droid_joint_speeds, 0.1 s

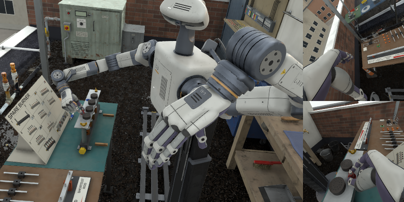R joints 31 57 -40 71 119 -97 -51, 403 -344 1019, -64 31 -70, 40 92 4, 6, tips 14 31 124, 16 60 125, 7 44 67, -10 42 59, -21 40 54. L joints 39 125 -13 93 125 -80 -5, 348 534 1495, 0 0 -100, -100 0 0, 96, tips 15 12 123, 21 -106 124, 4 -106 125, -13 -107 122, -28 -104 102. Torso joints 876. Base. Camera 568 869 1832, -36 -78 -52, -93 36 10

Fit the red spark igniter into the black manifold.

[0.07, 0.10, 0.07, 0.14, 0.08, -0.08, 0.17, 0.89, -0.002, -0.011, -0.001, 0.000, 0.000, 0.000, 0.000, 0.000, 0.000, 0.000, 0.000, 0.000, 0.000, 0.000, 0.000, -0.01, 0.00, 0.00, 0.00, 0.00, 0.00, 0.00, 0.00, 0.000, 0.000, 0.000, 0.000, 0.000, 0.000, 0.000, 0.000, 0.000, 0.000, 0.000, 0.000, 0.000, 0.000, 0.000, 0.000, 0.000, 0.000, 0.00]
